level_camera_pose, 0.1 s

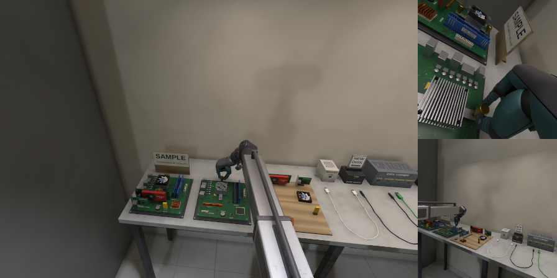R 72 728 808, -1 100 0, -92 -1 40, 0, tips 15 35 122, 16 62 122, 7 32 70, -8 28 64, -16 31 56. Base. Camera 782, 0 52 85, 100 0 0
R518682452499600500408499540000t500500500i500500500m500500500r500500500l500500500 B500500500

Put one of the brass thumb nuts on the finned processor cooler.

R518683452t503518493i502482495r500500499l500500501
